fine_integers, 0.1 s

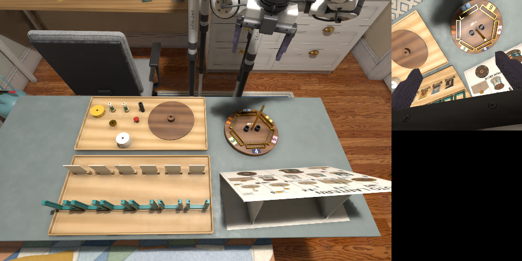R 519 124 1166, 0 0 -100, 0 100 0, 110. Base. Camera 1006 60 1509, -50 -10 -86, -23 97 2
51920,12368,116626,-12,31414,-3,11000,0,0,0

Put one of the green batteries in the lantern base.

51932,12373,116618,-11,31416,-3,11000,335,-168,-29
